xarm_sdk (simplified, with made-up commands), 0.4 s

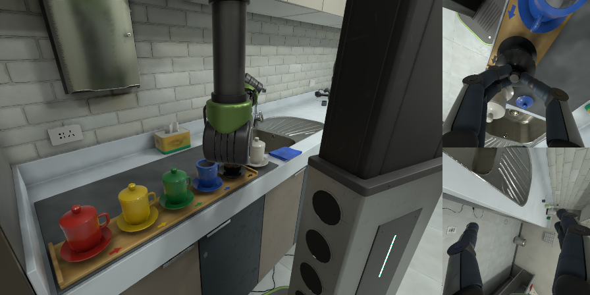R 426 -457 253, 70 -48 -52, 43 -30 85, 126, tips 0 -75 146, 12 74 147, -12 74 147. L 386 71 149, -3 -3 -100, 74 67 -4, 12, tips 0 14 144, 12 -16 146, -12 -14 146. Base. Camera -343 418 482, 85 -35 -39, -39 -92 -1
right.set_servo_cartesian([425.5, -456.5, 252.6, 121.5, 0.0, 55.5])
right.set_gripper_position(850)
right.move_thumb(0.0, -74.9, 145.6)
right.move_index(11.5, 73.7, 146.7)
right.move_middle(-11.5, 73.7, 146.7)
left.set_servo_cartesian([385.8, 71.3, 149.2, -177.6, -0.1, 132.2])
left.set_gripper_position(78)
left.move_thumb(0.0, 14.1, 144.5)
left.move_index(11.5, -15.6, 146.2)
left.move_middle(-11.5, -13.5, 145.9)
base.move(0.0, 0.0, 0.0)

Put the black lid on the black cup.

right.set_servo_cartesian([425.6, -456.7, 252.5, 121.6, -0.1, 55.5])
right.move_index(11.5, 73.6, 146.8)
right.move_middle(-11.5, 73.6, 146.8)
left.set_servo_cartesian([386.0, 70.6, 151.2, -177.6, -0.1, 132.2])
left.set_gripper_position(154)
left.move_thumb(0.0, 20.6, 144.4)
left.move_index(11.5, -20.4, 146.2)
left.move_middle(-11.5, -19.9, 145.9)
base.move(0.1, 0.0, 0.0)
